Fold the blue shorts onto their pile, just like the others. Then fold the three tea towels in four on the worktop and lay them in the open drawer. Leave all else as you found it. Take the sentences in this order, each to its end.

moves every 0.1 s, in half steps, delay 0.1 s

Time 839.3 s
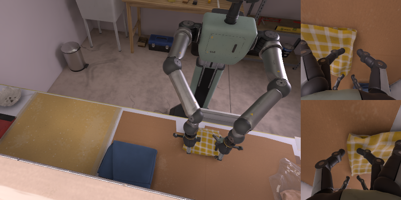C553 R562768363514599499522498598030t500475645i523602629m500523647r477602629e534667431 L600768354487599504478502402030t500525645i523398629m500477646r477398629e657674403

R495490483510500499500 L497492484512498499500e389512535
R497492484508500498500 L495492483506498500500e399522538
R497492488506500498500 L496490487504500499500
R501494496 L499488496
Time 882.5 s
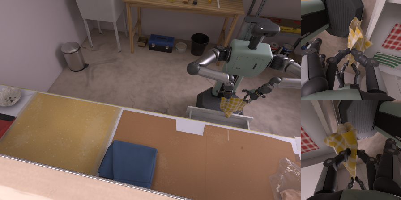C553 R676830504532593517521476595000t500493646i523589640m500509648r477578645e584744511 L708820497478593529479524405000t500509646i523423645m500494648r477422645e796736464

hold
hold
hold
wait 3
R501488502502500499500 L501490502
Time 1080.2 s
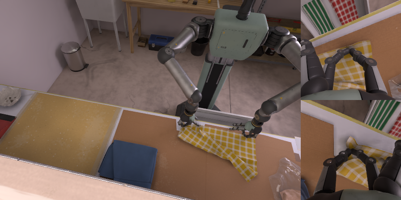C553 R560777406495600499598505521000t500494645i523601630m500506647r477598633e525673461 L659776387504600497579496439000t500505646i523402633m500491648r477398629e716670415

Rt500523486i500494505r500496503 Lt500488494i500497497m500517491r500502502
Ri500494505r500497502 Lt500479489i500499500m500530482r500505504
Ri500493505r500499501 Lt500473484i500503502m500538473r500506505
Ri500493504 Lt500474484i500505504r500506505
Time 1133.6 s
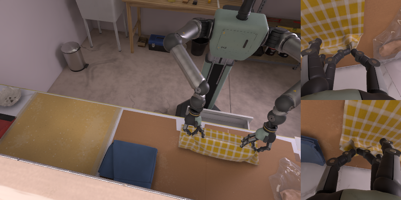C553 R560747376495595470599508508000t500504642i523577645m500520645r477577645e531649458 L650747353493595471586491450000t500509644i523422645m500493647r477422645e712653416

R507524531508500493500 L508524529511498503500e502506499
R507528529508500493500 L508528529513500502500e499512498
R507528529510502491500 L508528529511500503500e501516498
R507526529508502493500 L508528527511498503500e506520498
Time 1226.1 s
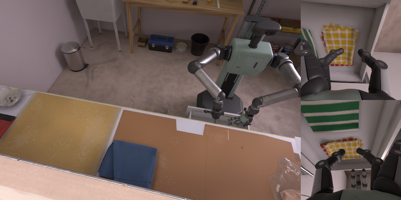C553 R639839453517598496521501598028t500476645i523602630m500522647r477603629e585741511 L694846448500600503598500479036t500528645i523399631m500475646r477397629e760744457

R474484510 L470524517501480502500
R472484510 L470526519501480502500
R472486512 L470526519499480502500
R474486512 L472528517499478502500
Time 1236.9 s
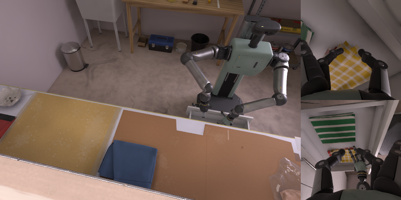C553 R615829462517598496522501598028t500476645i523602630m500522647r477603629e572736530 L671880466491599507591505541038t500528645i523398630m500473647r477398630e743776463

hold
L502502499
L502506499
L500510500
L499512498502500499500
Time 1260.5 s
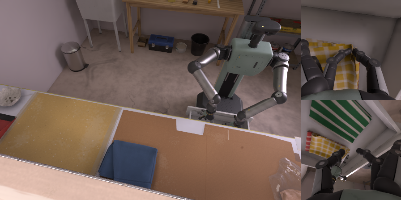C553 R624839452513599506453501588029t500476645i523602630m500522647r477603629e585741511 L691883457512597519597492479000t500512646i523402633m500495648r477405636e740770462

Li500507505r500504503
Li500507504r500504503
Li500507504
Li500507504
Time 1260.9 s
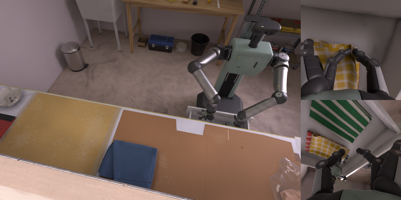C553 R624839452513599506453501588029t500476645i523602630m500522647r477603629e585741511 L691883457512597519597492479000t500512646i523410638m500495648r477408638e740770462

Li500506503r500504502
Li500506503
Li500505503
L504500501500500500500r500507504
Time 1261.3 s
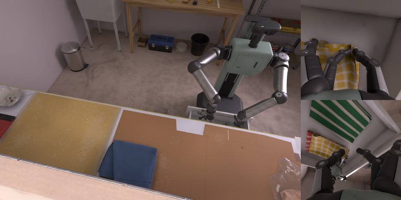C553 R624839452513599506453501588029t500476645i523602630m500522647r477603629e585741511 L691883457512598519597492479000t500512646i523417642m500495648r477408638e740770462

L504498501501500504500i500504502
L502494501502500506500r500507504
L504492501500500508500r500507504
L504492501501500510500i500501501r500507504
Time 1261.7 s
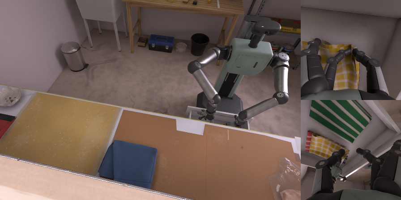C553 R624839452513599506453501588029t500476645i523602630m500522647r477603629e585741511 L691882457509598520598496479000t500512646i523421644m500495648r477414641e745769461

L504492499503500510500r500506503
L504492499503500510500
L506490500503502510500r500503501
L506488500501504510500r500502501e519490492
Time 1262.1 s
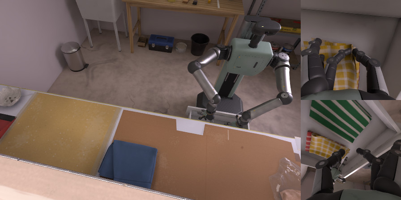C553 R624839452513599506453501588029t500476645i523602630m500522647r477603629e585741511 L692881457502598521598503479000t500512646i523422645m500495648r477421644e751769460

L510490499500504508500
L512492499502504508500
L514494498503504510500
L518496497502506508500
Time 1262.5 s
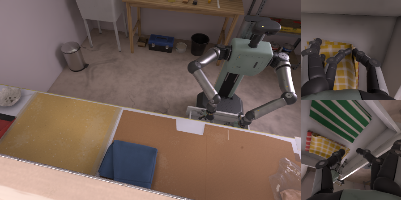C553 R624839452513599506453501588029t500476645i523602630m500522647r477603629e585741511 L694879456496597522596510475000t500512646i523422645m500495648r477422645e757767459

L518498497502506506500
L514498498501504504500
L510498499
hold
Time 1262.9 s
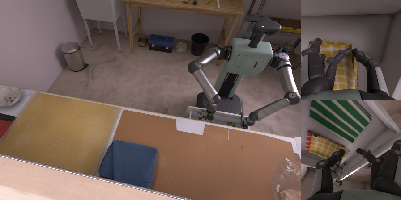C553 R624839452513599506453501588029t500476645i523602630m500522647r477603629e585741511 L697879455493597524595514472000t500512646i523422645m500495648r477422645e760766458

hold
hold
L500494500t500477487i500499499m500534477r500498499
L498488501t500491494i500490494m500515489r500489494
L496482501497498497500t500509499i500483490m500489498r500486492
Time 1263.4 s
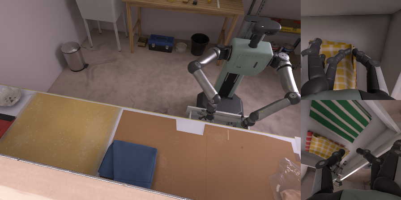C553 R624839452513599506453501588029t500476645i523602630m500522647r477603629e585741511 L697878455493597524595514472000t500512646i523422645m500495648r477421645e761766458

L496476501496496495500t500517499i500481488m500478499r500483489
L494474502496496495500t500520500i500484489m500475500r500485489
L494474500496496495500t500513500m500483501
L492474500496496495500t500506500i500495496m500494500r500493495
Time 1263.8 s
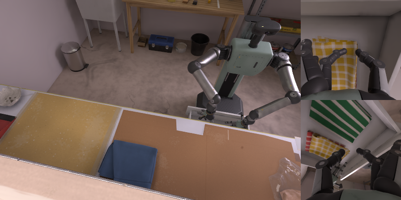C553 R624839452513599506453501588029t500476645i523602630m500522647r477603629e585741511 L696874455495598521596510474029t500524645i523403633m500478646r477404635e760763458

L490476503
L488476503499498496500
L486476502497496497500
L486476502497496497500
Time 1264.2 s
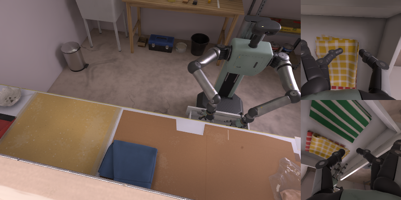C553 R624839452513599506453501588029t500476645i523602630m500522647r477603629e585741511 L694869455498598520597507476041t500530645i523398630m500472646r477397629e757760458

L488478503499498496500
L488482503
L492490502
L496494501
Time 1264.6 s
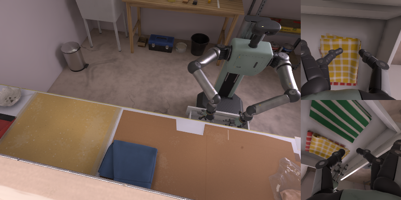C553 R624839452513599506453501588029t500476645i523602630m500522647r477603629e585741511 L691864456500598518597504478041t500530645i523398630m500472646r477397629e754758458

hold
hold
hold
R501496504499502502500t500498500m500503500 L502494499498500499500t500504500m500496500
R502492506t500494500m500507500 L504490501t500508500m500492500
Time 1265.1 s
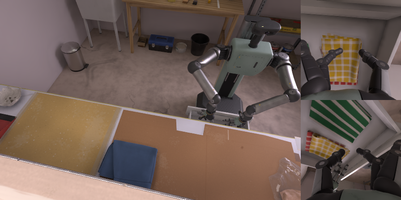C553 R624839452513599506453501588029t500476645i523602630m500522647r477603629e585741511 L690864456500598518597504478041t500530645i523398630m500472646r477397629e754758458

R502488506500504500500t500491500m500510500 L505484503498504501500t500511500m500489500
R500488506500504500500t500489500m500511500 L507480502498506501500t500512500m500488500
R500486508500504500500t500488500m500511500 L508476500498506501500t500512500m500488500
R501482512499506502500t500487500m500512500 L511472501498506499500t500513500m500488500e502472499
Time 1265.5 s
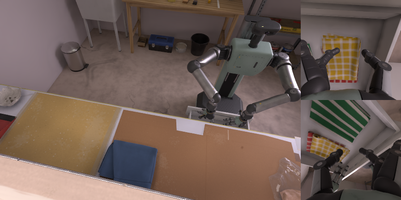C553 R623837454512599505456501590048t500467645i523602630m500533647r477603629e584740513 L691860456501599516597503475064t500541645i523398630m500460646r477397629e755755457

R500480513499506502500t500487500m500512500 L511466501496506499500t500513500m500488500e505470496
R498478515499506502500t500487500m500512500 L511462503496508499500t500513500m500489500
R500478515501506502500t500487499m500512499 L513462502498510499500t500513500m500489500
R501478516501508502500t500487499m500512499 L513462502496510499500t500512500m500489500
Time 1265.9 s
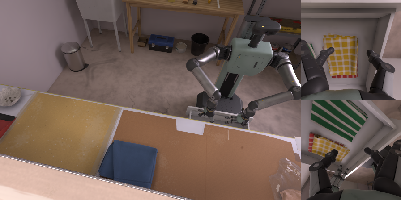C553 R623833456511599504460501591073t500454646i523602630m500545647r477603629e582739515 L693854456502599514596502471088t500553645i523398630m500447647r477397629e757750457

R501478516499508502500t500487500m500512500e495482512 L513462502496510499500t500512500m500488500
R501478518499508502500t500490500m500512500e497476511 L514462504496510499500t500510500m500488500
R501478518501508502500t500489500m500511500 L514462504498510501500t500510501m500489500
R503478516501508502500t500490500m500511500 L513464502498510501500t500506501
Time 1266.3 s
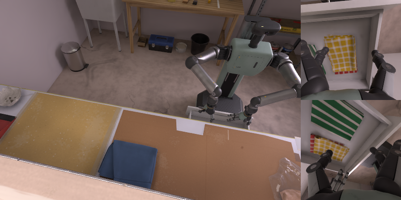C553 R623828460510599503466501594104t500439645i523602630m500561647r477603629e580734519 L696845456504599510593500462120t500568645i523398630m500430647r477397629e761742458

R503478516499510502500t500489500m500511500 L515466502498512501500t500504500
R501478518499510502500t500493501e497482511 L516464504497514503500t500503499e514460506
R502478520501510502500e499476511 L516464504499514502500e509450510
R503478518501510502500t500496499e500478508 L516464504498514501500e509458508
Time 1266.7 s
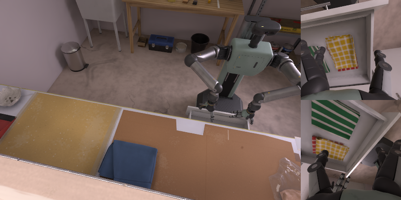C553 R623825463509600502472501596126t500429646i523602630m500573647r477603629e579732521 L699838456503600508589501455126t500573646i523398630m500426647r477397629e764737458

R503480518499510502500 L514466506498514501500e514472506
R503480518499510504500t500497499 L514466504499512502500e516480506
R501480518501510504500 L516466504499512502500e519478507
R503478518501510502500e500484508 L516466506498514501500
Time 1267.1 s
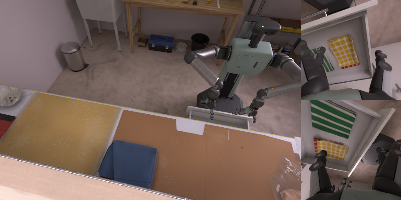C553 R623820467507600501479501598126t500425645i523602630m500574647r477603629e578728524 L702831457503600506584501446126t500575645i523398629m500426647r477397629e767729460

R504480520499510502500e501476512 L516468506498514501500
R504480520499510502500e503478510 L516466506497514503500
R504480520501510502500 L517468508497514503500
R504480520501510504500 L516468506498514501500
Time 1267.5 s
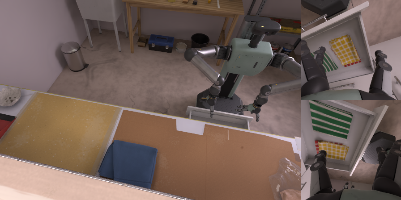C553 R624816471505600500487501599126t500424645i523602630m500574647r477603629e577724527 L705824458502600504578501437126t500575645i523398629m500426647r477397629e772724462

R504482520501510504500e502488506 L516468506498512501500
R504482520499508502500e505480509 L517468508499512502500
R504482522499508502500e503478512 L517470508499514502500e519470515
R506480519501510502500e503482510 L517472508498514501500e512460519
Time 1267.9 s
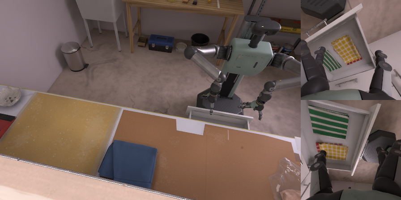C553 R624813475503600500494500600126t500424645i523602630m500574647r477603629e577721530 L708817459501600502571501430126t500575645i523398629m500426647r477397629e777720464

R503484518501510502500e502488506 L514474506498510501500e511470518
R505486515501508502500 L512478505498510501500
R504488513501506502500 L510482505499508502500
R503490512501504502500 L510484505501506502500
